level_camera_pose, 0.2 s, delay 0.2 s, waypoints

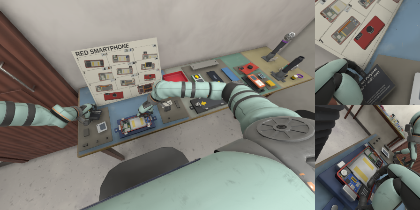R -53 565 285, 2 100 1, -94 2 -33, 14, tips 14 21 90, 15 58 91, 6 38 54. L -343 570 287, 1 100 0, -5 0 -100, 37, tips 13 -6 97, 13 -74 98, 6 -37 60. Base. Head -20 54. Camera 584, 2 85 53, 100 -2 0
R487641321502600501406502467014t500500500i500500500m500500500 L414642322501600500495500400037t500500500i500500500m500500500 B500500500 E500500

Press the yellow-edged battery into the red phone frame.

R487640321501600501406502466014m500499505 L414643322501600500495500400022t500493499i500509498m500500495
